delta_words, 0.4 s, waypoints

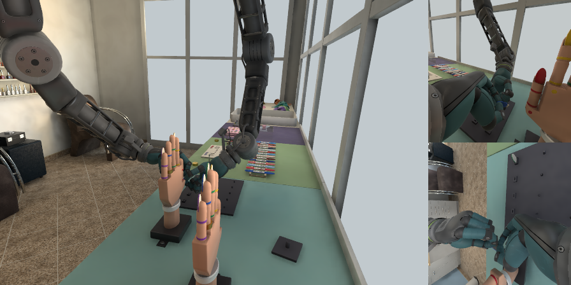R -86 330 701, -83 10 -54, -19 87 46, 0, tips 17 40 107, 19 52 108, 6 43 74, -10 40 66. L -86 326 712, 55 67 -50, -81 27 -52, 0, tips 18 -38 106, 19 -51 108, 6 -43 67, -10 -41 59. Camera 425, 1 28 96, 100 -2 0

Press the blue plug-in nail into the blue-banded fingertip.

R right 6 up 1 away 4t500499499i500500499m500500497r499500498 L right 0t500494497i501505497m500500497r500499497
